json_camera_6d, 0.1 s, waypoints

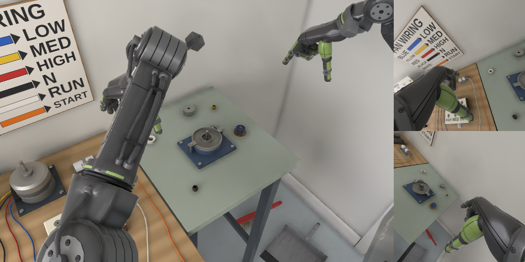R 282 -161 782, 0 71 71, -76 -46 46, 72, tips 15 -12 123, 16 105 124, 6 44 75, -10 40 66, -21 39 60. L -124 -32 643, 0 71 71, 76 46 -46, 96, tips 15 12 123, 21 -106 124, 4 -106 125, -13 -107 122, -28 -104 102. Base. Camera 693, 0 -70 -71
{"right": {"position": [0.282, -0.161, 0.782], "rotation": [-0.651, 0.534, -0.540, -0.759, -0.461, 0.459], "gripper": 0.072, "thumb": [0.015, -0.012, 0.123], "index": [0.016, 0.105, 0.124], "middle": [0.006, 0.044, 0.075], "ring": [-0.010, 0.040, 0.066], "little": [-0.021, 0.039, 0.060]}, "left": {"position": [-0.124, -0.032, 0.643], "rotation": [0.651, -0.534, 0.540, 0.759, 0.461, -0.459], "gripper": 0.096, "thumb": [0.015, 0.012, 0.123], "index": [0.021, -0.106, 0.124], "middle": [0.004, -0.106, 0.125], "ring": [-0.013, -0.107, 0.122], "little": [-0.028, -0.104, 0.102]}, "base": [0.000, 0.000, 0.000]}

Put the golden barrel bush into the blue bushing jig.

{"right": {"position": [0.282, -0.160, 0.778], "rotation": [-0.651, 0.536, -0.538, -0.759, -0.464, 0.457], "gripper": 0.071, "thumb": [0.015, -0.012, 0.123], "index": [0.016, 0.106, 0.124], "middle": [0.006, 0.043, 0.075], "ring": [-0.010, 0.040, 0.066], "little": [-0.021, 0.039, 0.060]}, "left": {"position": [-0.125, -0.030, 0.640], "rotation": [0.650, -0.536, 0.538, 0.760, 0.463, -0.457], "gripper": 0.096, "thumb": [0.015, 0.012, 0.123], "index": [0.021, -0.106, 0.124], "middle": [0.004, -0.106, 0.125], "ring": [-0.013, -0.107, 0.122], "little": [-0.028, -0.104, 0.102]}, "base": [0.005, -0.011, 0.007]}
